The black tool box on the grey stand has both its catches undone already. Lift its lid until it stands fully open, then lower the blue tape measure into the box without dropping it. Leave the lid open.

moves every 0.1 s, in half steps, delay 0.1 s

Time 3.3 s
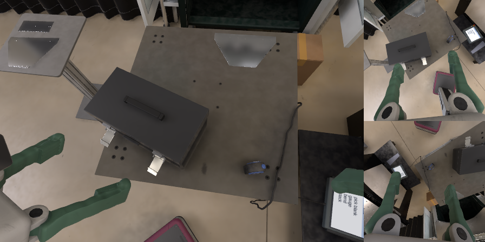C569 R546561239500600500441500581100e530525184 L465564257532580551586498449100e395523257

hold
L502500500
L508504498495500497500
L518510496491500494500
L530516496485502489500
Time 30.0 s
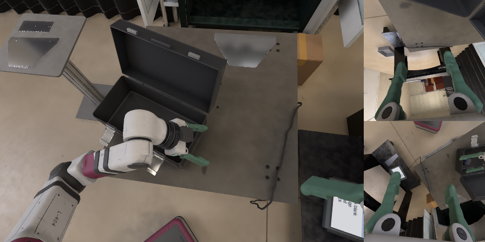C569 R546578239500600500441500581100e530542184 L503643283564576501499500600085e417626258

done
